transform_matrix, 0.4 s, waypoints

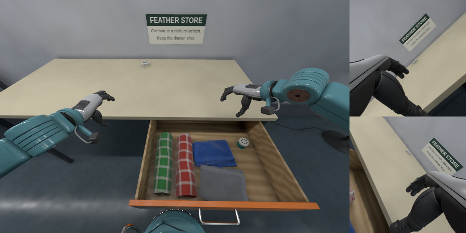R 541 -236 928, 15 10 -98, 86 48 18, 77, tips 15 2 124, 21 94 126, 4 94 125. L 502 263 936, 49 -2 -87, -87 5 -49, 90, tips 15 6 124, 21 -99 125, 4 -99 125. Base. Head 0 49. Camera 184 0 1269, 66 0 -75, 0 -100 0
right matrix: -0.489 0.859 0.150 0.541 0.872 0.480 0.096 -0.236 0.011 0.178 -0.984 0.928; gripper: 0.077; thumb: 0.015 0.002 0.124; index: 0.021 0.094 0.126; middle: 0.004 0.094 0.125
left matrix: -0.052 -0.873 0.485 0.502 -0.999 0.046 -0.024 0.263 -0.002 -0.486 -0.874 0.936; gripper: 0.090; thumb: 0.015 0.006 0.124; index: 0.021 -0.099 0.125; middle: 0.004 -0.099 0.125
base: 0.000 0.000 0.000
head: 0.002 0.851

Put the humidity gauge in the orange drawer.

right matrix: -0.179 0.967 0.179 0.595 0.984 0.175 0.039 -0.297 0.007 0.183 -0.983 0.933; gripper: 0.076; thumb: 0.015 0.001 0.124; index: 0.021 0.092 0.126; middle: 0.004 0.092 0.125
left matrix: -0.052 -0.873 0.485 0.502 -0.999 0.046 -0.024 0.262 -0.002 -0.485 -0.874 0.936
